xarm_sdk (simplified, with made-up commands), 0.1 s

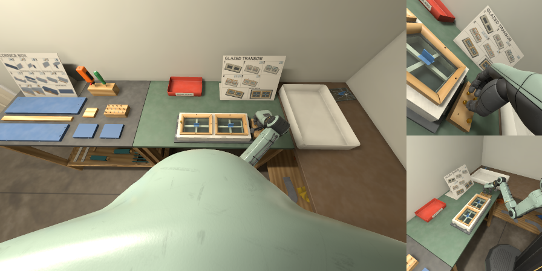R 551 -344 91, 7 -16 -98, 100 1 7, 20, tips 19 36 149, 31 75 150, 8 76 150, -13 48 80. Base. Head 0 62. Camera 95 -1 814, 47 0 -88, 0 -100 0
arm.set_servo_cartesian([551.2, -344.3, 91.3, 175.9, 9.4, 89.9])
arm.set_gripper_position(147)
arm.move_thumb(19.4, 36.5, 148.8)
arm.move_index(30.9, 75.3, 149.6)
arm.move_middle(8.4, 75.6, 149.6)
arm.move_ring(-13.4, 48.3, 79.8)
base.move(0.0, 0.0, 0.0)
head.move(0.0, 61.9)

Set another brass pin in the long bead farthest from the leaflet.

arm.set_servo_cartesian([551.3, -353.7, 81.2, 175.8, 10.0, 89.7])
arm.set_gripper_position(150)
arm.move_thumb(19.5, 36.0, 148.9)
arm.move_index(31.0, 75.4, 149.6)
arm.move_middle(8.3, 75.6, 149.6)
arm.move_ring(-13.4, 48.3, 79.9)
